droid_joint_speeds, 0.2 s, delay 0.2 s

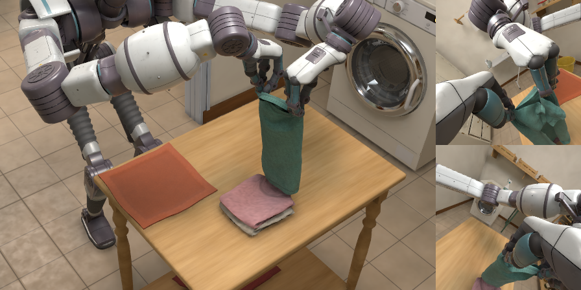R joints 137 20 -72 78 119 -78 -31, 745 121 1160, 0 8 -100, -7 99 8, 0, tips 19 52 153, 30 63 155, 3 61 155. L joints 129 29 -53 62 107 -97 -44, 864 137 1162, 1 -10 -99, -8 99 -10, 0, tips 22 -44 153, 31 -62 155, 4 -57 153. Torso joints 283. Base. Camera 1721 -694 2073, -61 43 -66, 55 83 3

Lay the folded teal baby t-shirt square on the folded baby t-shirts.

[-0.04, 0.07, 0.00, 0.05, -0.02, -0.04, -0.03, 1.00, 0.000, 0.000, 0.000, 0.000, 0.000, 0.000, 0.000, 0.000, 0.000, -0.05, -0.04, 0.00, 0.05, -0.04, 0.06, 0.03, 1.00, 0.000, 0.000, 0.000, 0.000, 0.000, 0.000, 0.000, 0.000, 0.000, 0.000, 0.000, 0.000, 0.00]
